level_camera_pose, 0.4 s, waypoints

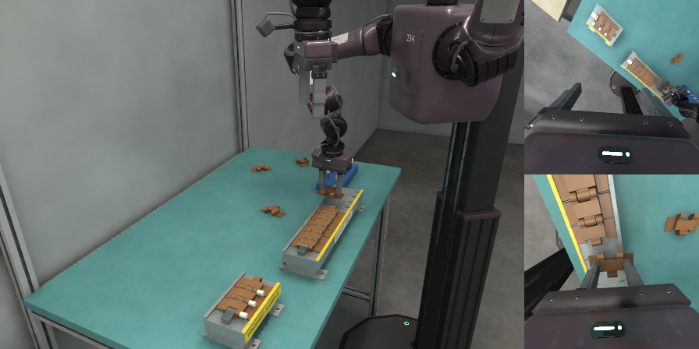R 195 573 1157, 0 100 0, -84 0 55, 43. L 88 203 786, 0 100 0, -11 0 99, 110. Base. Camera 684, -1 41 91, 100 3 0
R549643539500600500416500555043 L522551446500600500489500599110 B500500500

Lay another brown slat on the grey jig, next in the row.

R551644532500600500411500546030
